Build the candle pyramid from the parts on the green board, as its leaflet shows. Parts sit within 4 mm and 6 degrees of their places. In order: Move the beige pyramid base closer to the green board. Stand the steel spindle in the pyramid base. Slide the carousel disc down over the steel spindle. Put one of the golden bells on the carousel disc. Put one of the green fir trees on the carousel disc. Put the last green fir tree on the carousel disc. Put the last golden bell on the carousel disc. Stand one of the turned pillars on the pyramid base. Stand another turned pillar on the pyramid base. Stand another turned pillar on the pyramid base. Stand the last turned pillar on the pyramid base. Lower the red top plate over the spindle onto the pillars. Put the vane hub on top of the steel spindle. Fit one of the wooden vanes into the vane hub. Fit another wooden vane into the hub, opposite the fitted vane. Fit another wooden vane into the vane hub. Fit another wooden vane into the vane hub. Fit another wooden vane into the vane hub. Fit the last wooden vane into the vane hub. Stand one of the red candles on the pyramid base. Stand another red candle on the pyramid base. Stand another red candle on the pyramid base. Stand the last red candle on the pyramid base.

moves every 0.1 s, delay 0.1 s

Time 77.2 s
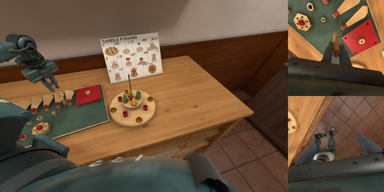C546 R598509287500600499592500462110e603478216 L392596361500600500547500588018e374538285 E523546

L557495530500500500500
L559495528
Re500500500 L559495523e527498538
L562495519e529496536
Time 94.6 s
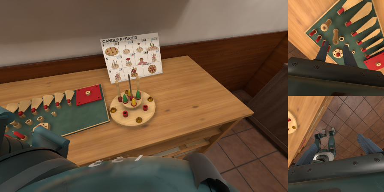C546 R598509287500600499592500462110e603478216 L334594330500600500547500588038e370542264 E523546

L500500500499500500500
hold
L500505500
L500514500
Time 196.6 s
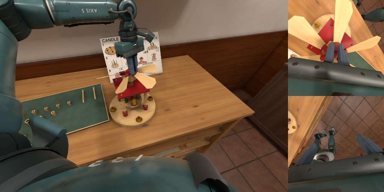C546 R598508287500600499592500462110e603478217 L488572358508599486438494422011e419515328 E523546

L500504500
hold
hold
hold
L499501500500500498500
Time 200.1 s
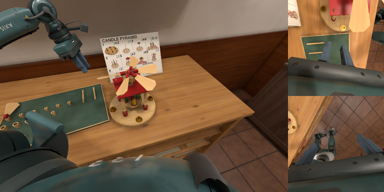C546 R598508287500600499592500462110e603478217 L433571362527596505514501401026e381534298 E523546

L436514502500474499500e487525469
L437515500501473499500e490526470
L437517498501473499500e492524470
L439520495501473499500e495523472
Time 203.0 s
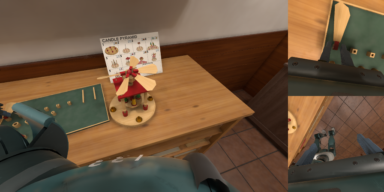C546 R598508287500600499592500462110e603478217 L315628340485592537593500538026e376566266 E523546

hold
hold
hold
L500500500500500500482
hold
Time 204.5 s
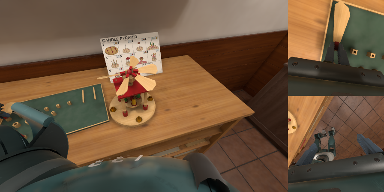C546 R598508287500600499592500462110e603478217 L315628341485591538593500538011e376567267 E523546

L501479502e498495496
L512474503500499500500e498497488
L526474504500497500500e498499479
L540473507501496500500e499500475
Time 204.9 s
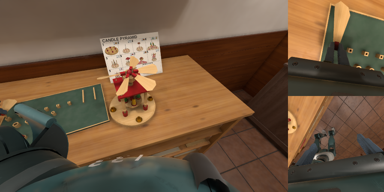C546 R598508287500600499592500462110e603478217 L317621341484591537592500538011e375566264 E523546

L551473509501495500500e501502477
L555474509501495500500e501501484
L557473509501495500500e501500490
L555473509501495500500e500499497
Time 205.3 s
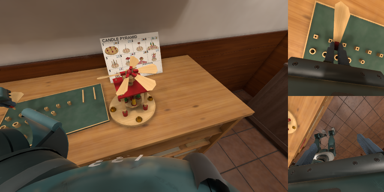C546 R598508287500600499592500462110e603478217 L338609345481591537589501545011e375566254 E523546

L556473510501495500500e498496504
L556473510501496499500e497495510
L556473510501495499500e497494516
L555474510501495500500e497491523
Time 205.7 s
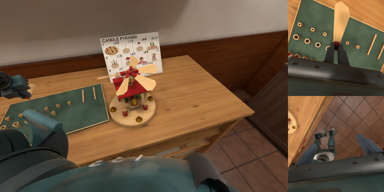C546 R598508287500600499592500462110e603478217 L362596349477590538586500552011e375564255 E523546

L555475510500495500500e496487528
L557476510500495500500e496483534
L556478509501495500500e498479537
L556479509501495500500e501473542
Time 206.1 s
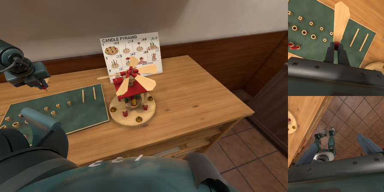C546 R598508287500600499592500462110e603478217 L387585353474589537581500558011e373559267 E523546

L558480510501495500500
L559481510501495501500
L558484510500495501500
L558485510500495500500
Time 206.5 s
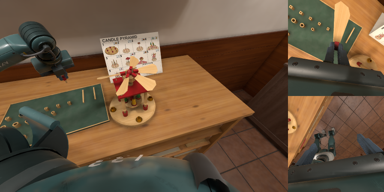C546 R598508287500600499592500462110e603478217 L413576357470588536577500564011e375543287 E523546

L558485510501495500500
L559485510501495500500e543455546
L559485510501494500500e548458541
L559485510502494500500e553464536
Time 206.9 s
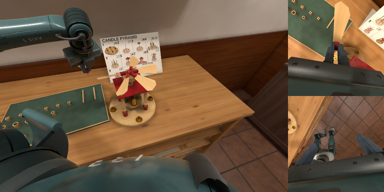C546 R598508287500600499592500462110e603478217 L439570362466588534571500570011e390523309 E523546

L559488510501495501500
L557491510501496501500
L551496508501496500500
L537503506501497500500
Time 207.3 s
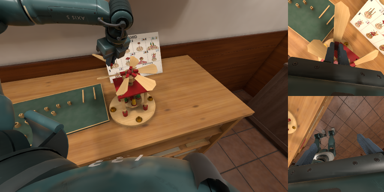C546 R598508287500600499592500462110e602478217 L465564366462586532565500576011e415510324 E523546

L520509504501498500500
L507507502
hold
L500500500
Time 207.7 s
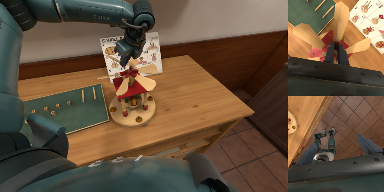C546 R598508287500600499592500462110e603478217 L476566368460586532562499578011e426509328 E523546

hold
L500501500
L500503500497500496500
L500505499495500493500
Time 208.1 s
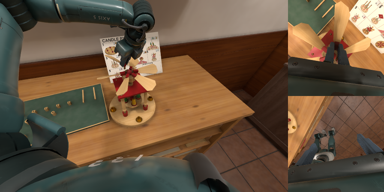C546 R598508287500600499592500462110e603478217 L476567368461587532562499578011e426510328 E523546

L499506499495500493500
L500506500497500496500
L500505500
L500505500499500499500
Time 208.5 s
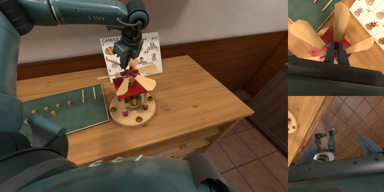C546 R598508287500600499592500462110e603478217 L476569367469591526562499578011e423512328 E523546

L500506500
L500506500
L500506501
L499505501
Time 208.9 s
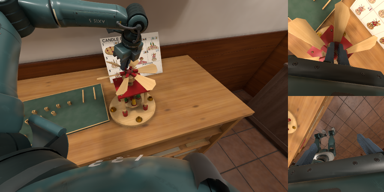C546 R598508287500600499592500462110e603478217 L476572367469592526562499578011e422513328 E523546

L499505501
L500506500
L500505500
hold
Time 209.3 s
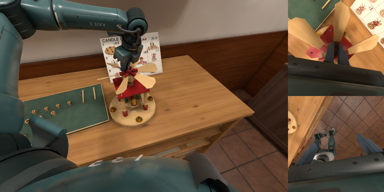C546 R598508287500600499592500462110e603478217 L476574368469592526562499578011e422514329 E523546

L500501500
hold
hold
L500500500502500502500
L501499499504500504500
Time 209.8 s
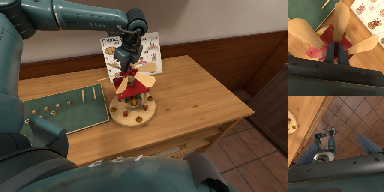C546 R598508287500600499592500462110e603478217 L476574368469592526562499578011e422514329 E523546

L501499499504500505500
L501499500503500505500
L500499500503500505500
L500499500503500504500
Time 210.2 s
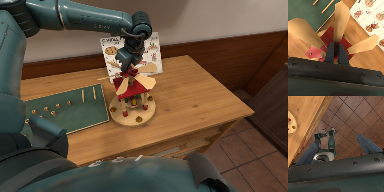C546 R598508287500600499592500462110e603478217 L476574367463588531562499578011e425513329 E523546

hold
hold
hold
L500501500499500498500
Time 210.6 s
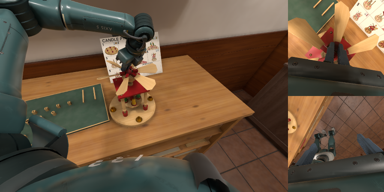C546 R598508287500600499592500462110e603478217 L476574367460586533562499578011e427513330 E523546

L500501500497500496500
L500502500496500495500
L500502501497500496500
L500501500498500498500
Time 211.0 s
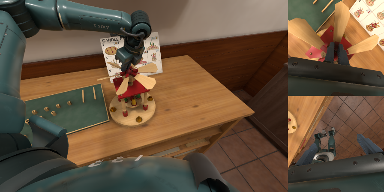C546 R598508287500600499592500462110e603478217 L476574367466589529562499578011e424514329 E523546

hold
hold
L500501500499500499500
Le498499499
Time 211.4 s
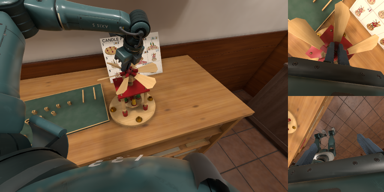C546 R598508287500600499592500462110e603478217 L476574367467590528562499578011e424514329 E523546

L500501500499500499500
hold
hold
L499500500500500500510
